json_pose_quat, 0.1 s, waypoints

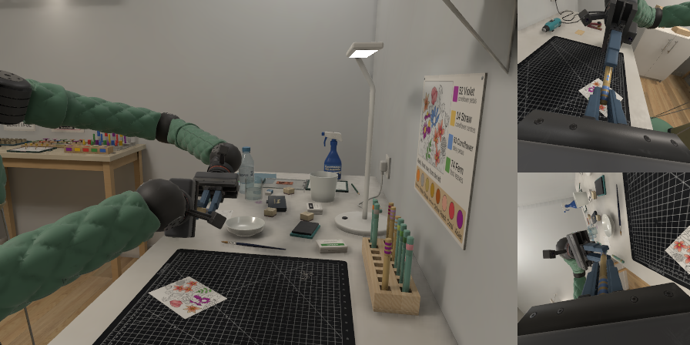R 711 51 182, -2 94 -34, 0 -34 -94, 12. L 711 113 159, 2 -91 -42, -100 -2 0, 14. Base. Camera 997 -750 457, -18 96 -22, 98 19 0
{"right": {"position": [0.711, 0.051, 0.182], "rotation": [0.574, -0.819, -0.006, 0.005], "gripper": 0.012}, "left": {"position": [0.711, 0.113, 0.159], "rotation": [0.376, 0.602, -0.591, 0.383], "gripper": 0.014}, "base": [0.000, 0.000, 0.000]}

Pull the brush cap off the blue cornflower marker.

{"right": {"position": [0.711, 0.046, 0.183], "rotation": [0.570, -0.821, -0.008, 0.008], "gripper": 0.000}, "left": {"position": [0.711, 0.118, 0.157], "rotation": [0.374, 0.602, -0.592, 0.384], "gripper": 0.000}}
